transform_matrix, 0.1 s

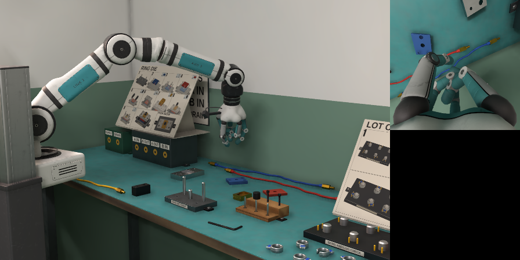R 638 -361 132, 15 14 -98, 99 0 15, 17, tips 0 -18 146, -21 7 87, -2 -4 130, -15 22 147, 14 5 111. Base. Camera -1005 -1432 531, 79 59 -18, 60 -80 -1
matrix: -0.018 0.988 0.153 0.638 0.990 -0.003 0.140 -0.361 0.139 0.154 -0.978 0.132; gripper: 0.017; thumb: 0.000 -0.018 0.146; index: -0.021 0.007 0.087; middle: -0.002 -0.004 0.130; ring: -0.015 0.022 0.147; little: 0.014 0.005 0.111
base: 0.000 0.000 0.000

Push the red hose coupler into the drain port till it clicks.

matrix: -0.047 0.989 0.140 0.642 0.988 0.025 0.155 -0.361 0.150 0.146 -0.978 0.120; gripper: 0.024; index: -0.020 0.007 0.093; middle: -0.009 -0.012 0.118; ring: -0.016 0.022 0.146; little: 0.020 0.007 0.098
